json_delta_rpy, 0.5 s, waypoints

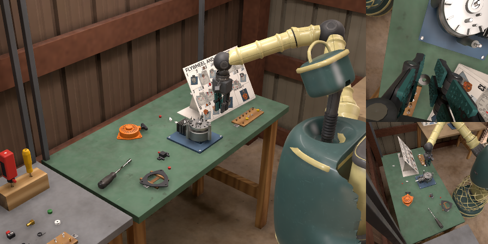R 688 -273 146, -1 -1 -100, 100 2 -1, 19. Base. Camera -518 1448 1279, 56 -66 -50, -77 -64 0

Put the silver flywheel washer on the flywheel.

{"arm": {"position": {"x": 35.7, "y": 118.2, "z": 13.4}, "rotation": {"roll": 0.4, "pitch": -0.2, "yaw": 0.0}, "grip": 0.14}, "base": {"forward": -0.1, "left": 0.0, "turn_left": 0.0}}
